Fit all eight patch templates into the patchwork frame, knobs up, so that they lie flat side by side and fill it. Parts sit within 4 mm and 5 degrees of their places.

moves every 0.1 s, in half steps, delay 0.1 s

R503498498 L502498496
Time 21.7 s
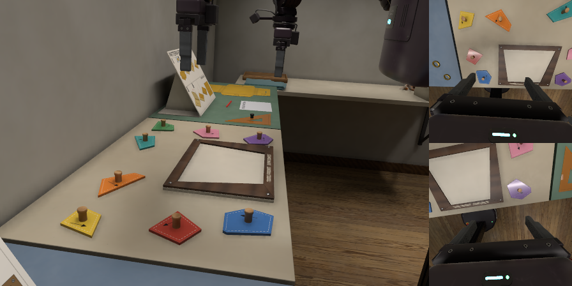C519 R547534504500600500522500598110e615444526 L488523430500600500522500598110e517442362

B501497501
B505489502
B511478503
B516468505
B520460507
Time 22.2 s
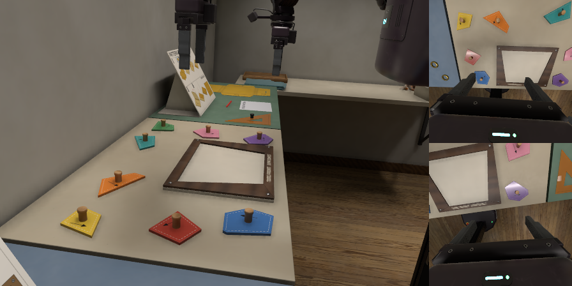C519 R545534509500600500521500598110e613444532 L486523435500600500521500598110e516442367

B523454508
B524450508
B524449508
B524451508
B522456508
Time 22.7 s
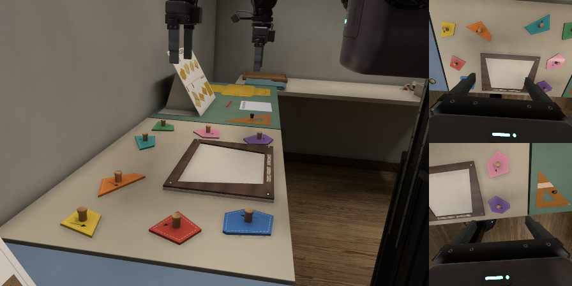C519 R534534538500600500518500598110e602444559 L478523462500600500518500598110e510442392

B519461507
B515469505
B510479504
B505490502
hold
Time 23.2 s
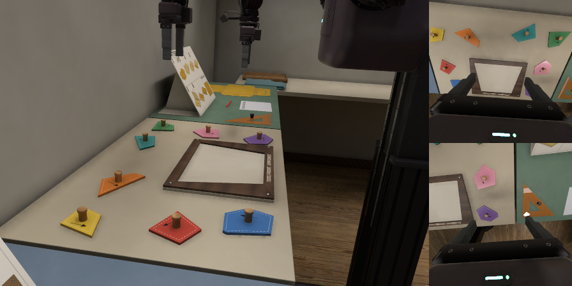C519 R526535555500600500516500599110e593444580 L471523478500600499516500599110e505442410

hold
L502500496
hold
hold
hold
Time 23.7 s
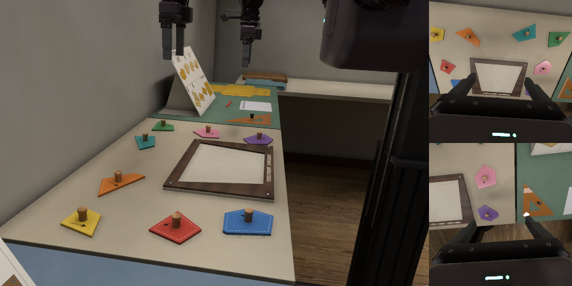C519 R527534554500600500516500599110e593444580 L472523477500600500516500599110e505442411

hold
R503496493
hold
R502498496500500500460 L502498496500500500460
R501504502501496502460 L503504493500502500460
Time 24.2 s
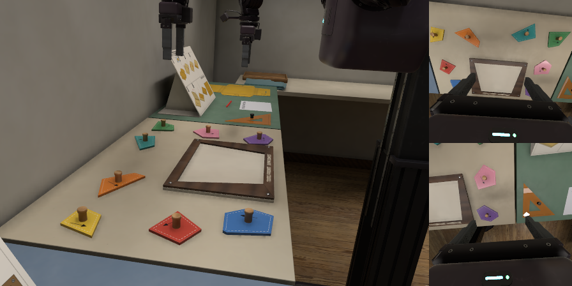C519 R527534554500600500516500599110e593444581 L472523477500600500516500599110e505442411

R498510504500492504460e499496498 L503510486500506500460e500498493
R493522504501486509500e505504501 L506520471500512500500e502492480
R490532506502478515500e512522509 L509528453500516500460e499496463
R484540505501474521460e520538514 L512542435500518500460e493508446
R477548504501474525460e523538512 L514554422500518500465e491516433
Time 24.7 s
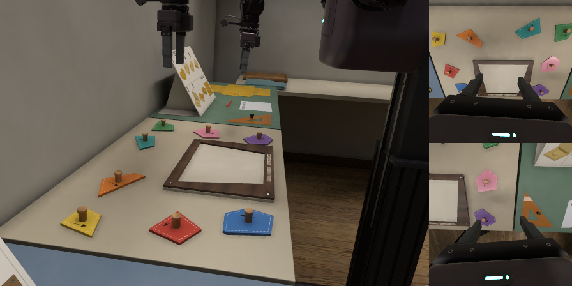C519 R524541556491600500502500600080e595446581 L473529469500600499526500597071e505441405

R469554502500476528471e520530509 L513562413500514500500e492528423
R461556497498478532500 L513566404
R449558488495482535500 L515570400500496500500
R436560478495490535500 L515568400500486500500
R428556469495498531500 L515568400500478500500
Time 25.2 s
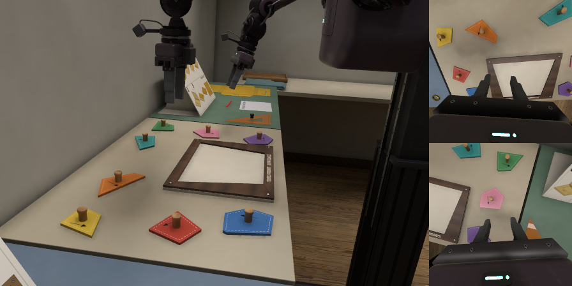C519 R512557555464593493481500598044e599455584 L476547444500600500530500595044e504448383

R426546462495502524500 L515568400500472500500
R424538459498502515500 L515568400500468500500e523552421
R426532453500502507500 L516568398500466500500e531562419
R423530448 L516566398500468500500e539562421
R416530441501500497500 L514566399500470500500e544564430
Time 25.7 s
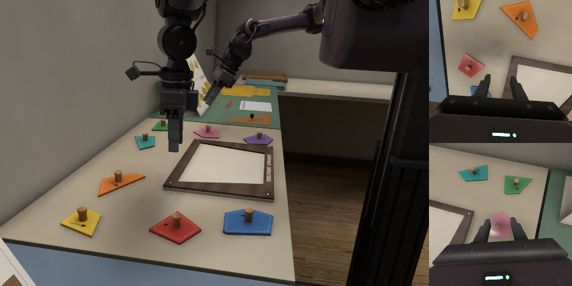C519 R491569544450586491482500598044e594492585 L480566417500600500502500600044e510462360

R413530436502496492500 L513562404500476500500e548558436
R412528434503492489500 L513556413500484500500
R418524437503488486500 L512546430500490500500
R427522443504488484500 L510534447
R434520451504488484500 L507522465
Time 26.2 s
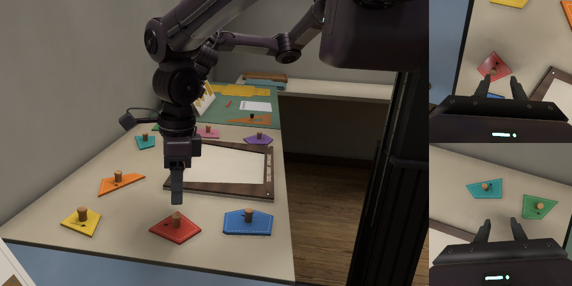C519 R467577527460591490475500597044e566519569 L483582393501600500485500599044e522475344

R441518456505486485500 L504512479
R450514460505486485500 L504504491
R456512466505488488500
R461510470506490490500
R465510477506490490500
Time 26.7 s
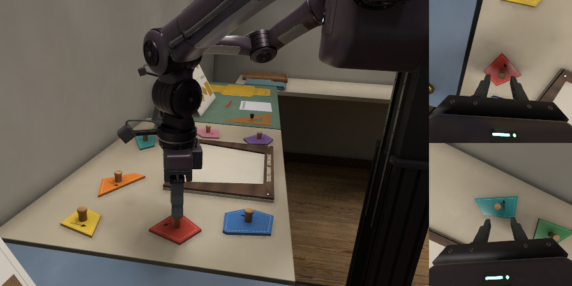C519 R451582516475596490463500593044e541517551 L483585389501600500485500599044e525476342

R473506481504490491500
R483504487501494495500
R490502492501496497500
R495500496502498499500
R499498498
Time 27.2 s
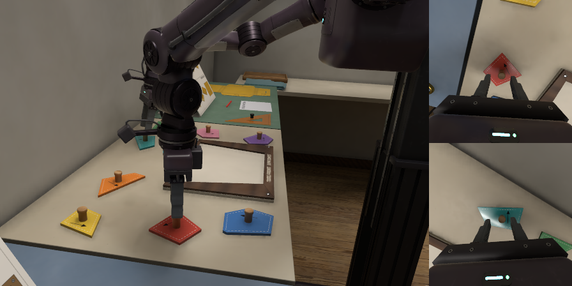C519 R445584511482598491456500590044e530511540 L483585389501600500485500599044e525476342

R502500499500500500500
hold
hold
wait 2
R507498503
R508496505 L504496502
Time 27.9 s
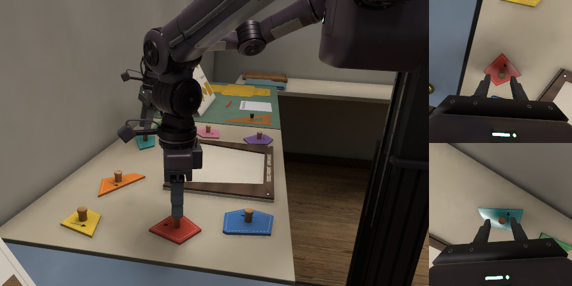C519 R444584511482598491456500590044e529511539 L483585389501600500485500599044e525476342

hold
hold
hold
L502508503
L503516505498500501488
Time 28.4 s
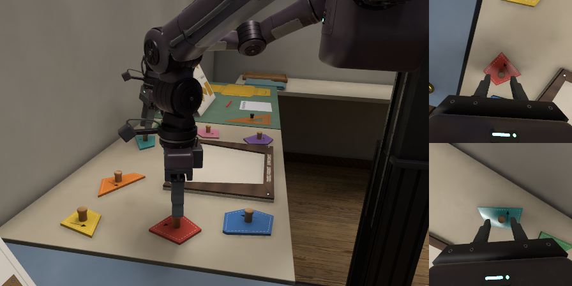C519 R445584512482598491457500590044e529511539 L484585390501600500485500599044e525476342

L503524505
L503526505501500502500
L504526502
L501520502
L503512501
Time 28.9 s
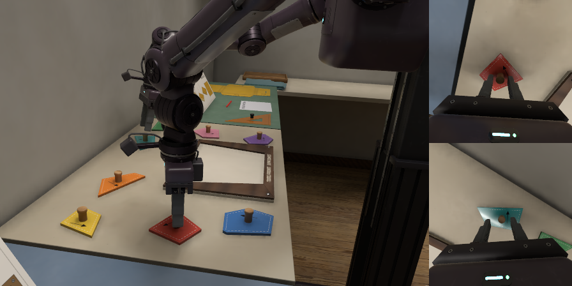C519 R445584512482598491456500590044e529511539 L484592390500600500485500599032e523479344

L503506501
hold
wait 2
L501498502500500500468
hold
hold
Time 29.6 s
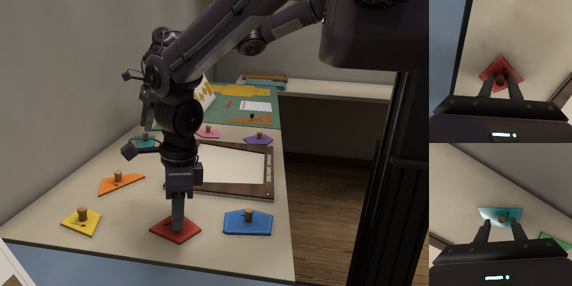C519 R445584512482598491456500590044e529511539 L484593390500600500485500599032e523479344

hold
hold
hold
L503490501
L503478501
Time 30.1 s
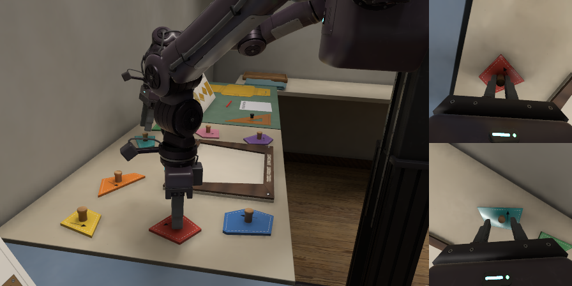C519 R445584512482598491456500590044e529511539 L484593390500600500485500599017e523479344

L506464506
L510452513500504500500
L519450524499510498500
L528456539500516500500
L539468554500522500500
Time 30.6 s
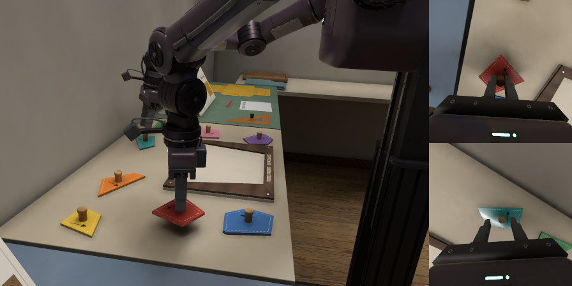C519 R445584512482598491456500590044e529511539 L486584393500600500489500599017e525477342

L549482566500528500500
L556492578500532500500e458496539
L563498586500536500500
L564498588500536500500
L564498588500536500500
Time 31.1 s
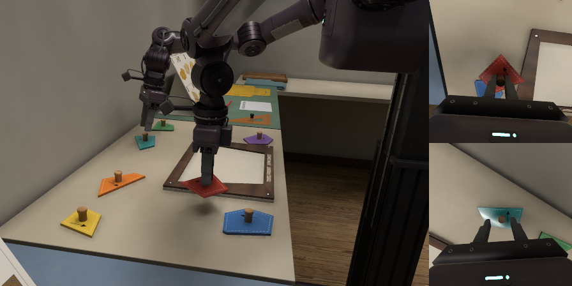C519 R445584512482598491457500590044e529511539 L499579412500600500517500599017e517475349

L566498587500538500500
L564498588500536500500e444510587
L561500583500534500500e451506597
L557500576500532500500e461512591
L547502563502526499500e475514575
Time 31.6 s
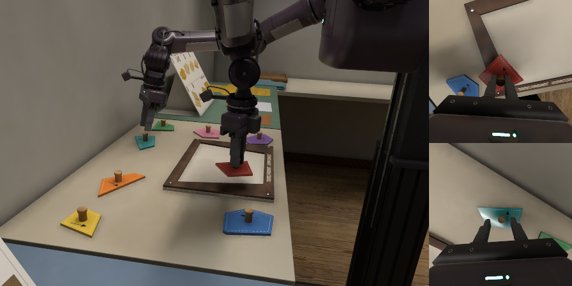C519 R445584512482598491456500590044e529511539 L516579436500600500549500587016e503478371

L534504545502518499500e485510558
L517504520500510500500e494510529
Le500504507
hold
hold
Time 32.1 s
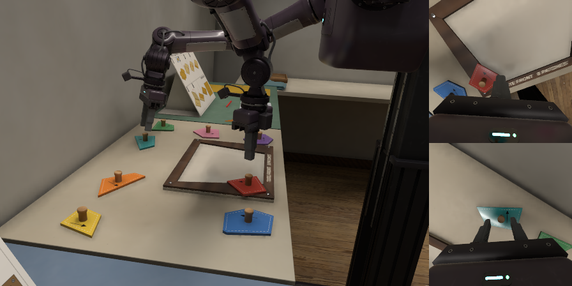C519 R445584512482598491456500590044e529511539 L523580446500600500562500579000e499481384

hold
R503498501500494500500 L501500486500500500540
R503498501500488500500 L499502468500500500540
R503498501500482500500 L498502450500500500540
R503496501500480500500 L498502438500500500540
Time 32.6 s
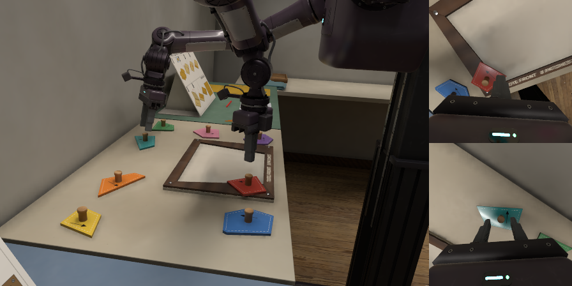C519 R445584512483598490452500588044e529511539 L523581443500600500562500578000e500481380

R503496501500484500500 L498502450500500500537
R503498501500490500500 L499502470
R504500502500494500500
L502500499
R503498501
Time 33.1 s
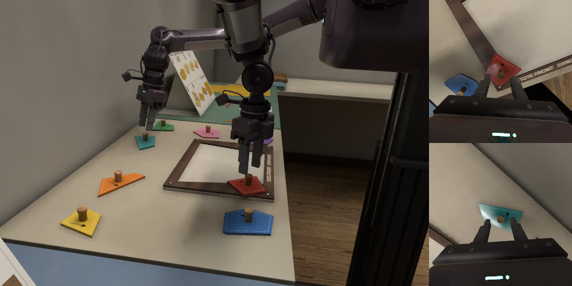C519 R445584512484598488441500581044e528509539 L522581432500600500562500578044e504480369

hold
hold
hold
R505498497 L502498499
R504498495 L501500497
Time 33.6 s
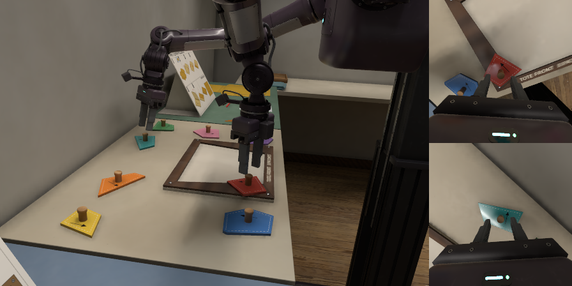C519 R445584512484598488441500581044e528509539 L522581432500600500562500578044e504480369

R503498498
hold
hold
L503506501
L504516502501500502488
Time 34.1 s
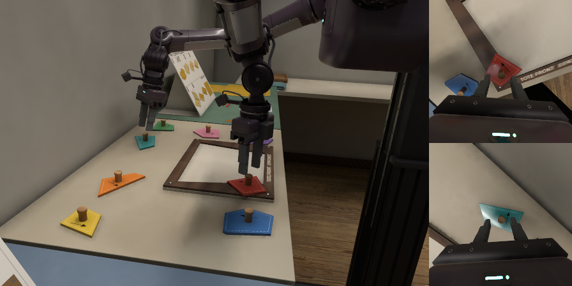C519 R445584512484598488441500581044e528509539 L522582432500600500562500578044e504480368

L504524502e497510507
L503528501
L503526501
L502520499
L502512499
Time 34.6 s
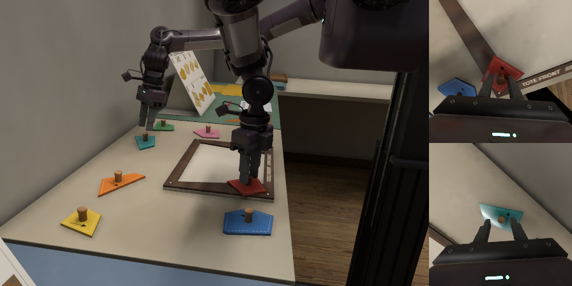C519 R445584512484598488441500581044e528509539 L522589432500600500562500578032e504483370

L502506499
L503502501
hold
hold
hold
L502498499500500500468
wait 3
